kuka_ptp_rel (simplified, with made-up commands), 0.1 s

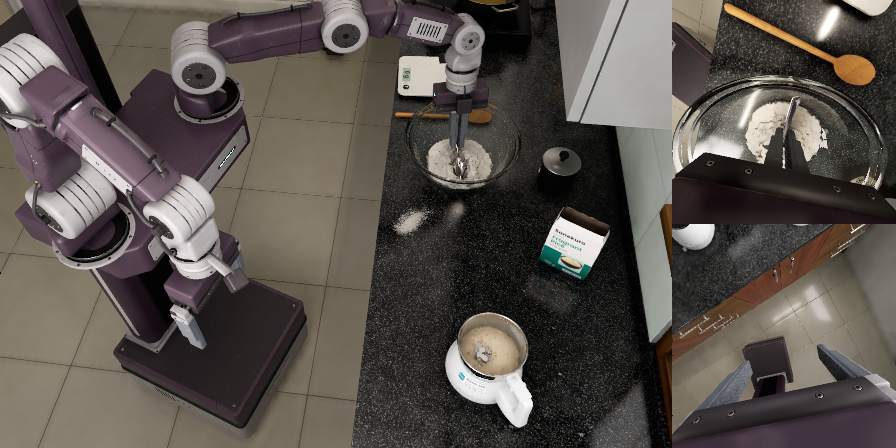R joints 8 6 113 0 61 -8, 358 -229 256, 0 0 -100, 0 -100 0, 110. L joints 34 74 38 13 68 82, 531 442 58, 12 -17 -98, 85 53 2, 6. Torso joints 658. Camera 758 -548 1135, -28 50 -82, 89 45 -4

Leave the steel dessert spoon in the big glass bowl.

L: PTP_REL {A1 -0.02, A2 0.23, A3 -0.49, A4 -0.02, A5 0.25, A6 0.09}
L: GRIP(26.3)
